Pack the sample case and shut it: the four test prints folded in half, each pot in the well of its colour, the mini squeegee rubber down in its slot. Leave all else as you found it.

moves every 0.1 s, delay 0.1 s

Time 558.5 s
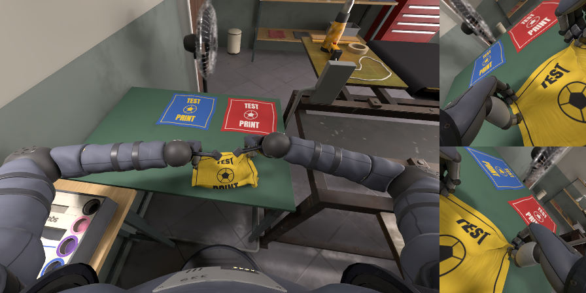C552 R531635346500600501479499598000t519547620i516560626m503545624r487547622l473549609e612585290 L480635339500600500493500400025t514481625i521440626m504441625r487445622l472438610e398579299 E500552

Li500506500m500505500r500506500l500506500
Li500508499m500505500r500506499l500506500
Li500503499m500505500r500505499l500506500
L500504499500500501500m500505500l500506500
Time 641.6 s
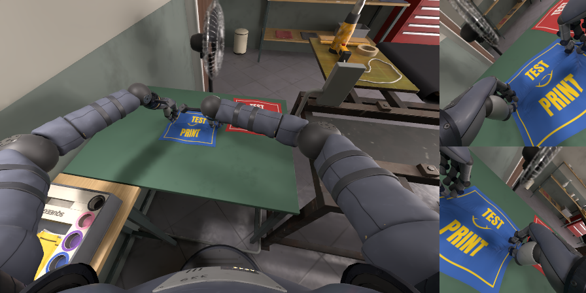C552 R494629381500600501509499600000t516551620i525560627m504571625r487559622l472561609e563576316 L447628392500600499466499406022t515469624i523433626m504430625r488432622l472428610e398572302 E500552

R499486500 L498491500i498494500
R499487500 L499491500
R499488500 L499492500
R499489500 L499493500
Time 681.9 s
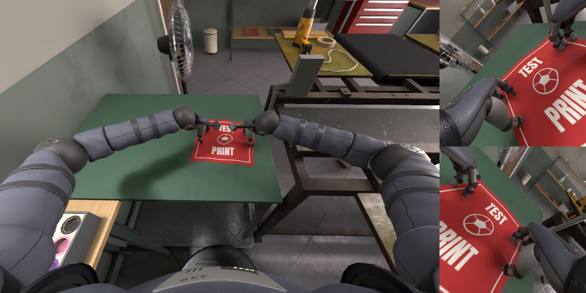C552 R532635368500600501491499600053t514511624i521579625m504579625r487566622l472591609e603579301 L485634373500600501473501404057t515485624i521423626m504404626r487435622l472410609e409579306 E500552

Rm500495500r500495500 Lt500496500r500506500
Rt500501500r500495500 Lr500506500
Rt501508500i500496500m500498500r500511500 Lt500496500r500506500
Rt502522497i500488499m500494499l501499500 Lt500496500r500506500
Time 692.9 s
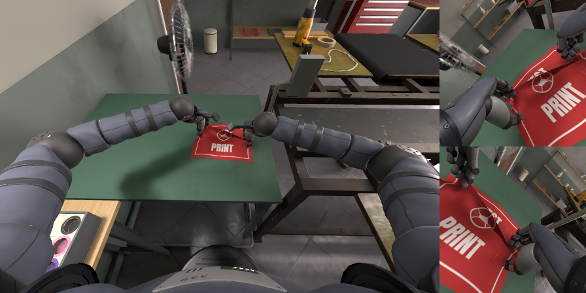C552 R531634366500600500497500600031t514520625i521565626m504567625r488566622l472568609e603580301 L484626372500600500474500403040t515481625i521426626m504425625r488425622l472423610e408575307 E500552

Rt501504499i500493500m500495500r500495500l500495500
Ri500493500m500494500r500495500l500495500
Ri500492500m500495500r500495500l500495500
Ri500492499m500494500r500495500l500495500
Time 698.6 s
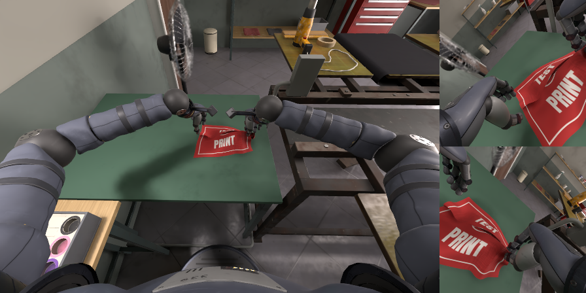C552 R531620366500600500497500600000t517533624i522548625m507548626r488547622l472549609e603573303 L482620372500600500474500403040t515481625i521426625m504426625r488425622l472423610e405573306 E500552

hold
hold
hold
L500499499
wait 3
L501501500t500496500i500502500m500501500r500502500l500502500
L502504500500499500500t500490498i500505499m500503499
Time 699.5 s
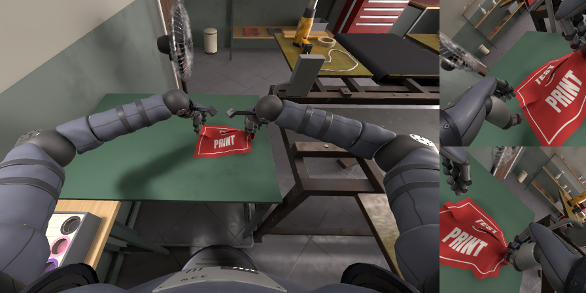C552 R531620366500600500497500600000t518533624i522548625m507548626r488547622l472549609e603573303 L482620371500600500474500403039t515480625i521426625m504426625r488425622l472423610e405573306 E500552

L504507500500498500500t500495500i500503500m500501500e504500502
L505509500501497500500t500502500i501500500m500501500
L506510501501497500500t500505501i500498501
L507513501500497500500i500499500
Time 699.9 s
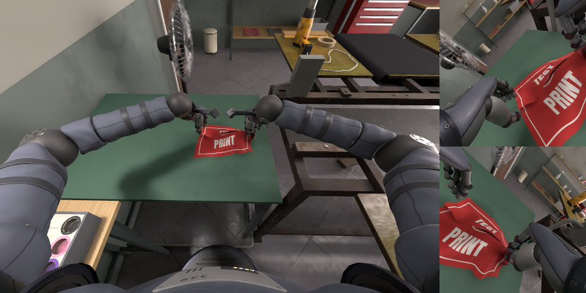C552 R531620366500600500497500600000t518533624i522548625m507548626r488547622l472549609e603573303 L483622372500600500476500403032t515475624i521429625m504428625r488427622l472425610e407573307 E500552

L506514500500497500500
L504514500
L501514500
L500513500
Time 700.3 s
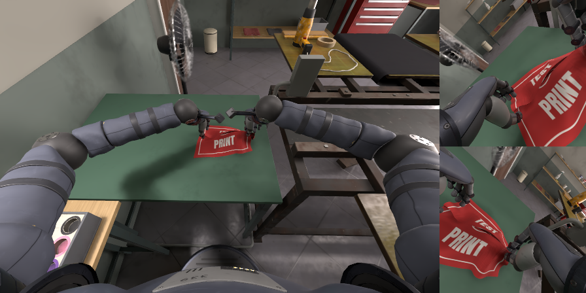C552 R531620366500600500497500600000t518533624i522548625m507548626r488547622l472549609e603573303 L486629372500600500480500402035t515478625i521428625m504428625r488427622l472425610e410577307 E500552

L500511500
L501509500
L500506499
L500504500
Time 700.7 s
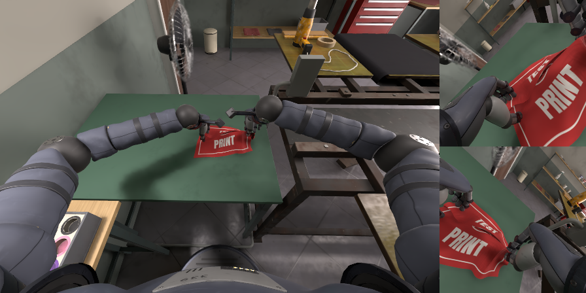C552 R531620366500600500497500600000t518533624i522548625m507548626r488547622l472549609e603573303 L486634372500600500480500402035t515478625i521428625m504428625r488427622l472425610e410580307 E500552

hold
hold
hold
Lt500494500i500505500m500505500r500505500l500504500
L500500501
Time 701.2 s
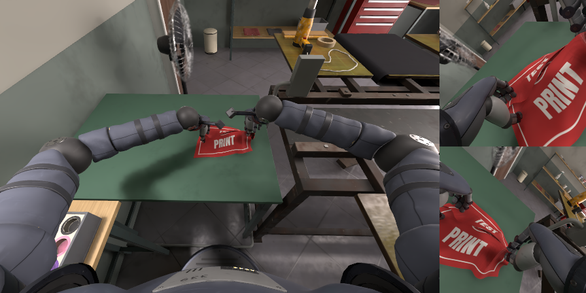C552 R531620366500600500497500600000t518533624i522548625m507548626r488547622l472549609e603573303 L486634372500600500480500402035t515478625i521428625m504428625r488427622l472425610e411580306 E500552

L500500502i500505500m500505500r500505500l500504500
Lt500495500i500505500m500505500r500505500l500505500
L500499501t500495500i500505500m500505500r500505500l500506500
L500499502i500505500m500505500r500505500l501506500
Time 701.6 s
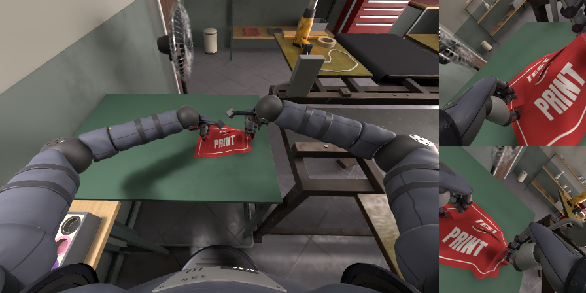C552 R531620366500600500497500600000t518533624i522548625m507548626r488547622l472549609e603573303 L486634372500600500480500402021t515471625i521435625m504435625r488434622l472431610e411580307 E500552

L501500502t500495500i500505500m500505500r500505500l501506499
L501500501t500495500i500505500m500505500r500505500l500506500
Lt500495500i500505500m500505500r500505500l500506500
Lt500495500i500505500m500505500r500505500l500505500
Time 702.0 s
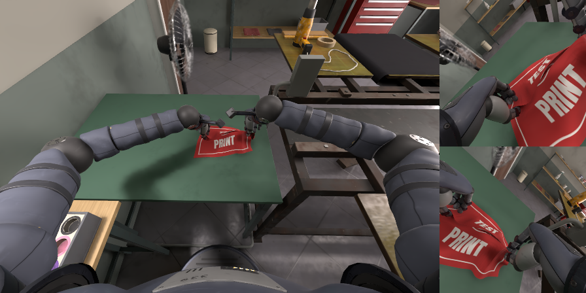C552 R531620366500600500497500600000t518533624i522548625m507548626r488547622l472549609e603573303 L486634373500600500480500402011t515466625i521440626m504440625r488440622l473438609e411580307 E500552

Lt499495500i500506500m500505500r500505500l500506500
Lt499495500i500506500m500506500r500506500l500506500
Lt500493499i500507499m500506499r500506500l500506500
Lt500491499i500508498m500507499r500506500l501506500
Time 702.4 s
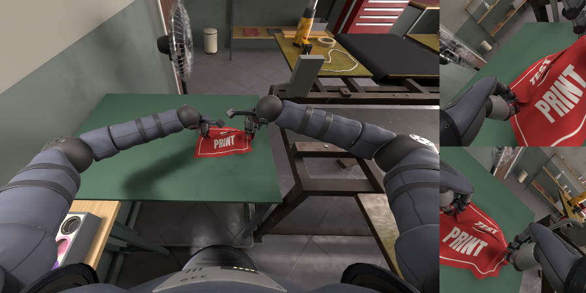C552 R531620366500600500497500600000t518533624i522548625m507548626r488547622l472549609e603573303 L486634373500600501480501402003t515463626i521445627m503445627r488447622l472446610e411580307 E500552

Lt500495499m501508499r500505500
Lt501482494i499510497m501507497
L499502500t503468486i498517493m501511494
Lt505457477i497522489m501514491
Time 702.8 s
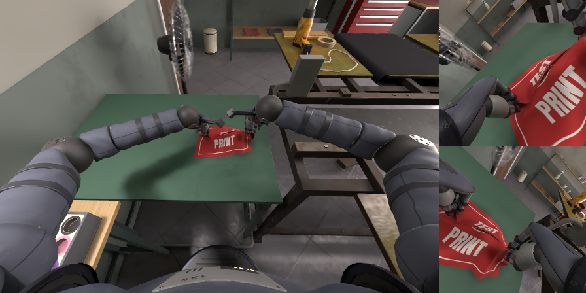C552 R531620366500600500497500600000t518533624i522548625m507548626r488547622l472549609e603573303 L486634373500600501480501402000t515463626i521448626m504446627r488453622l473451610e411580307 E500552

Li498523489m502514492
Lt507459478m503513493
hold
hold
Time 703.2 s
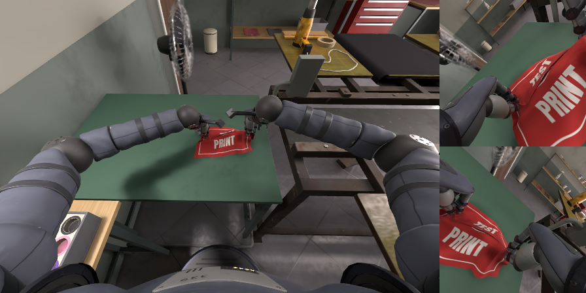C552 R531620366500600500497500600000t518533624i522548625m507548626r488547622l472549609e603573303 L486634373500600501480501402000t516460625i522448626m505449625r488453622l473451610e411580307 E500552

hold
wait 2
R500499500 L500499500
L500496500
R501498501 L499493500501501500500t504461479
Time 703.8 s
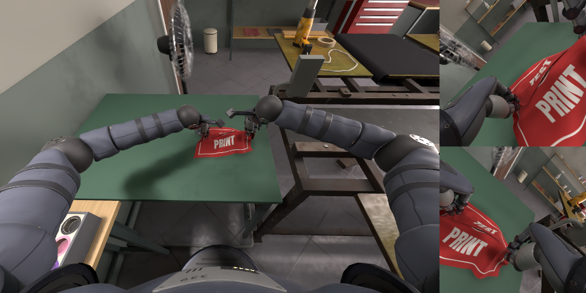C552 R531620366500600500497500600000t518533624i522548625m507548626r488547622l472549609e603573303 L486634373500600500480500402000t516460625i522447626m504451625r488453622l473451610e411580307 E500552

R501497501 L499490499
R500496500501499500500 L500487499501502500500
R500497500 L500485499e496490502
R500497500501499500500 L500484498500502500500
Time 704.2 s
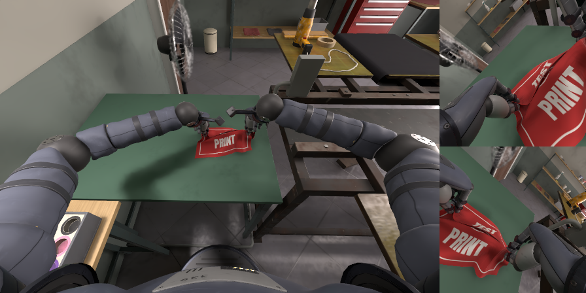C552 R531619366500600500496500600000t518533624i522548625m507548626r488547622l472549609e604573303 L486630373500600502478502402000t516460625i522447626m504451625r488453622l473451610e410578307 E500552

R500496500501499500500 L500484498500502500500
R500496500 L499484499501502500500
R501496500501499500500 L499484499501502500500
R500495500 L499484498500502500500
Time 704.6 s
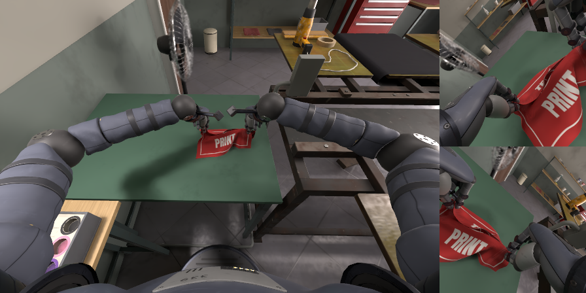C552 R531617366500600502495498600000t518533624i522548625m507548626r488547622l472549609e604572302 L486622372500600503475503403000t516460625i522447626m504451625r488453622l473451610e408573308 E500552

R500493500501499500500 L499484498500502500500
R499492500 L499484498501502500500
R499490500501499500500 L499484498
R499488499502498500500 L499484497502500500500
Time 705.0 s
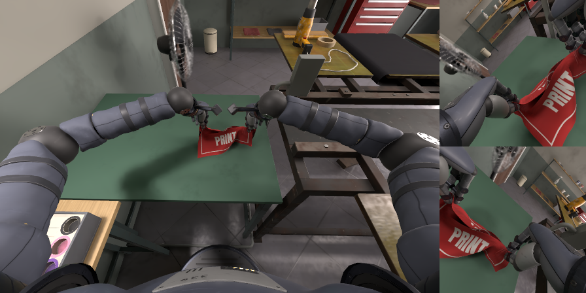C552 R531614367500600503494497600000t518533624i522548625m507548626r488547622l472549609e605571303 L485615372500600503473503404000t516459625i522447626m504451625r488453622l473451610e406571308 E500552

R499487499503498499500 L498483497503499500500
R499486499503497499500e504491500 L498482496503499500500
R498484499503497500500 L498482496503499500500
R499482499503497500500 L498482496503499500500e494490499
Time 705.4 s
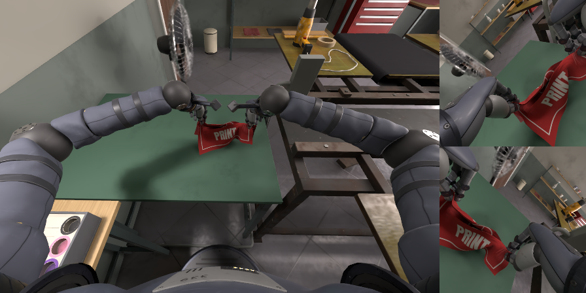C552 R530608367501600507490493599000t518533624i522548625m507548626r488547622l472549609e606568303 L484608370500600507474507404000t516459625i522447626m504451625r488453622l473451610e405568307 E500552

R499481499504497500500 L498480495504499500500
R498479498504497500500 L497479495504498500500
R498478498504497500500 L497479495503498500500
R497477498504497499500 L498477495503498500500
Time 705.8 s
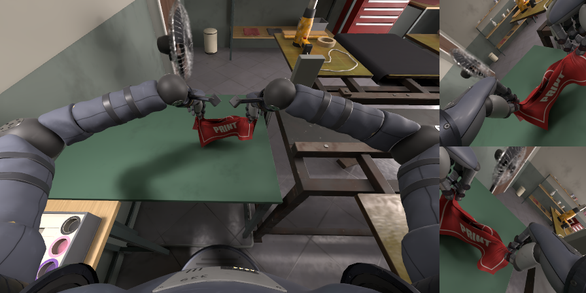C552 R530601366500599512486488598000t518533624i522548625m507548626r488547622l472549609e607566302 L483600369500599512476512404000t516459625i522447626m504451625r488453622l473451610e403565307 E500552

R498477499504497499500 L497477494504499500500
R498479499503497500500 L497479495504499500500
R498482498503498500500 L498482496503499500500
R498486499503498500500 L499486497502499500500
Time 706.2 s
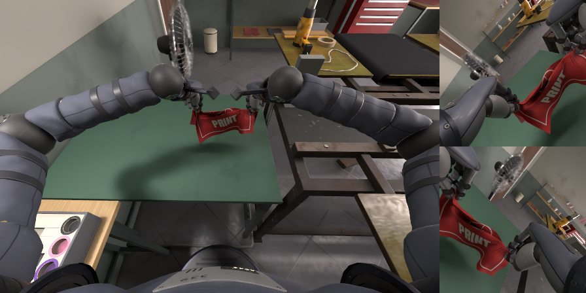C552 R529590366500598518481482597000t518533624i522548625m507548626r488547622l472549609e608562303 L482590367500598518478518404000t516459625i522447626m504451625r488453622l473451610e401561307 E500552

R499490500 L499490497502499500500
R500495500
hold
L500500500
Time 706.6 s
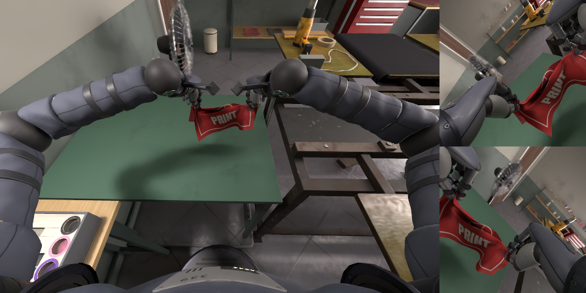C552 R528587366500598520480480596000t518533624i522548625m507548626r488547622l472549609e608561303 L482586366500598521479520404000t516459625i522447626m504451625r488453622l473451610e401560307 E500552

hold
hold
hold
hold
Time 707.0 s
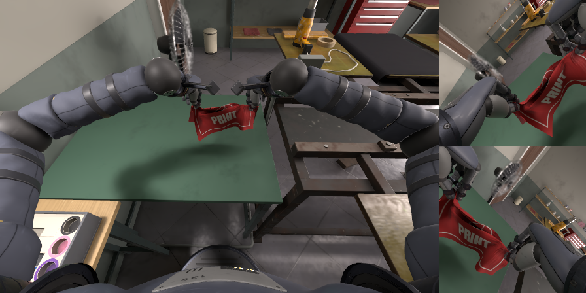C552 R528587366500598520480480596000t518533624i522548625m507548626r488547622l472549609e608561303 L482586366500598521479520404000t516459625i522447626m504451625r488453622l473451610e401560307 E500552

hold
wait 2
R500502502 L499500502
R499505505 L498501505
R499508508 L497502509500499499500
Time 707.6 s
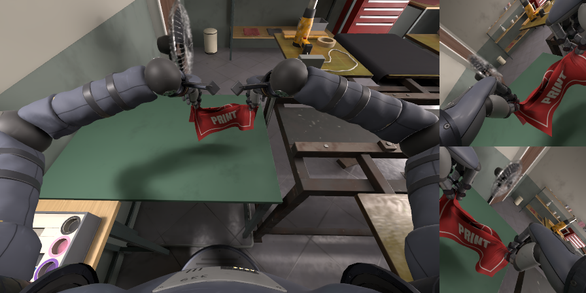C552 R528587366500598520480480596000t518533624i522548625m507548626r488547622l472549609e607561303 L482586367500598521479520404000t516459625i522447626m504451625r488453622l473451610e401560307 E500552

R499510511500501500500e496502502 L497502511500498499500e500498501
R498513514500502500500e494503504 L496502514
R498515516501502501500e493505504 L495502516500498500500
R498516517501502501500 L495504517
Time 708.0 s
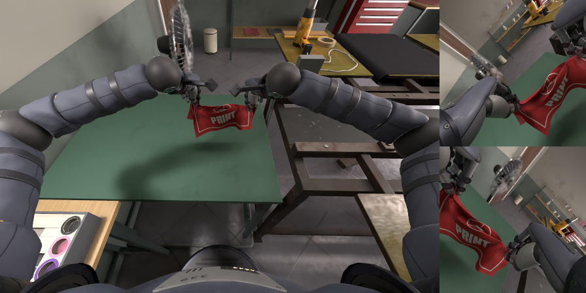C552 R528592372500598520482481596000t518533624i522548625m507548626r488547622l472549609e605563304 L480587372500598520481520404000t516459625i522447626m504451625r488453622l473451610e402560307 E500552

R498516517 L495505517501498500500
R498517516500502500500 L495508516500498499500
R498518514 L496510514
R499519512499501500500 L497514513499499500500
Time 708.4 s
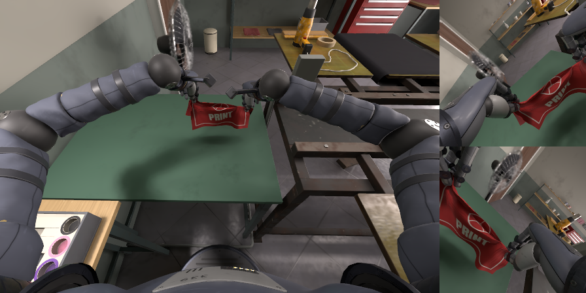C552 R527600379500598520484480597000t518533624i522548625m507548626r488547622l472549609e601566306 L478590379500598520484520403000t516459625i522447626m504451625r488453622l473451610e403561308 E500552

R500521511 L499518511499499500500
R500522509499501501500 L500520509499499500500
R500522507498501501500 L499521506499499500500
R501519500498501500500 L499520498498499500500
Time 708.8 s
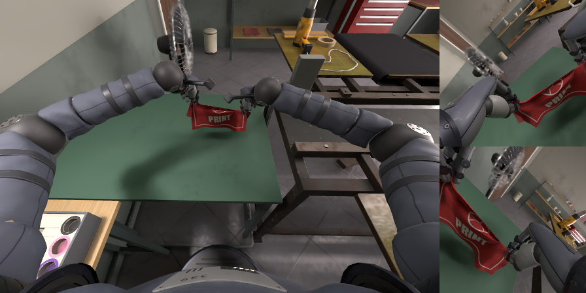C552 R526609383500598518486482597000t518533624i522548625m507548626r488547622l472549609e598571307 L477598384500598518485518403000t516459625i522447626m504451625r488453622l473451610e405565308 E500552

R500516494498500500500 L499519490e497506497
R500513488 L500516484499500500500
R500510486498500500500 L500514480498500500500
R501508485e505500497 L500512479498500500500
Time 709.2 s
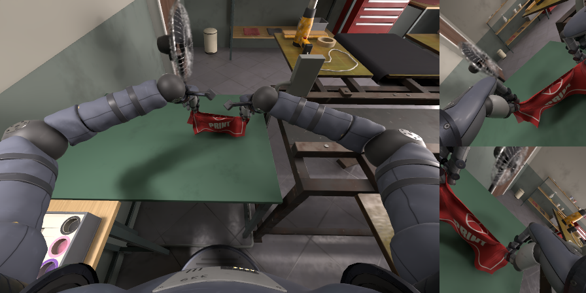C552 R526615381500599515486485598000t518533624i522548625m507548626r488547622l472549609e599573306 L477605380500599516486516402000t516459625i522447626m504451625r488453622l473451610e404567307 E500552

R500508485498500500500 L500511480498500500500
R500507485 L499512480498500500500
R500507484498500500500 L500511480498500500500
R500507484 L500511479498500500500
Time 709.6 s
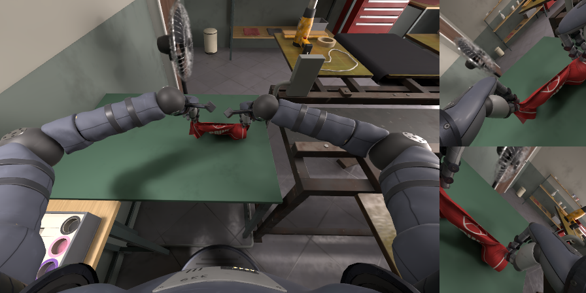C552 R527619374500599513486487598000t518533624i522548625m507548626r488547622l472549609e601574304 L477610371500599513486513402000t516459625i522447626m504451625r488453622l473451610e401570304 E500552

R500507485498500500500 L500512479498500500500
R500507485 L500512479498500500500e495503495
R500507484498500500500 L500512479498500500500
R500507484498500500500 L500511479498500500500
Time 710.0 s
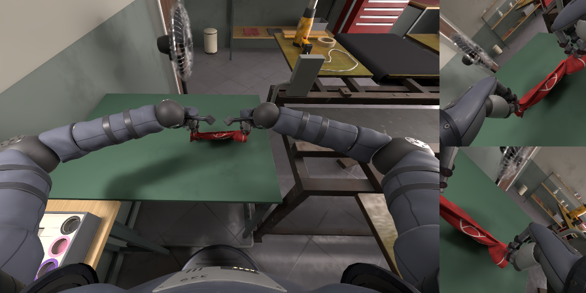C552 R527622368500599511486489598000t518533624i522548625m507548626r488547622l472549609e603576302 L477616362500599511486511402000t516459625i522447626m504451625r488453622l473451610e398573302 E500552

R500507485498500500500 L500511479
R500507485 L500511479498500500500
R500507485498500499500 L500511479
R500507485 L500511479498500501500
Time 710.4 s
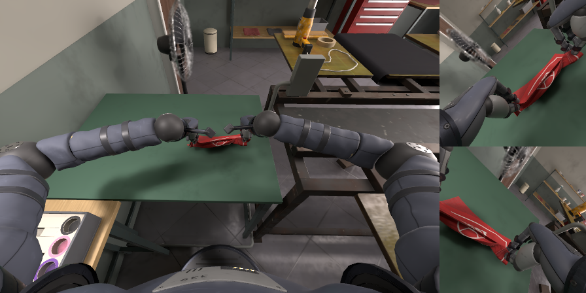C552 R527625360500600508486492599000t518533624i522548625m507548626r488547622l472549609e605578300 L477621352500600508486508401000t516459625i522447626m504451625r488453622l473451610e396576298 E500552

R500507485499500500500 L500511479
R501507485498500500500 L500510479498500500500
R501507484498500500500e504500497 L500510479e496503495
R500506483498500500500 L500510479498500500500
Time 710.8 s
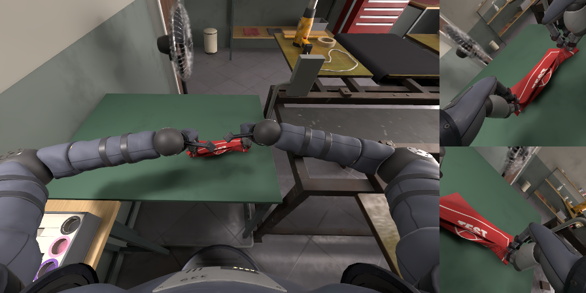C552 R527628354500600505486495599000t518533624i522548625m507548626r488547622l472549609e607579298 L477626343500600506486506401000t516459625i522447626m504451625r488453622l473451610e394579296 E500552

R500505483 L500510478
R500505484499500500500 L499508481
R500504486499500500500 L499506484499500500500
R500502489 L500505488
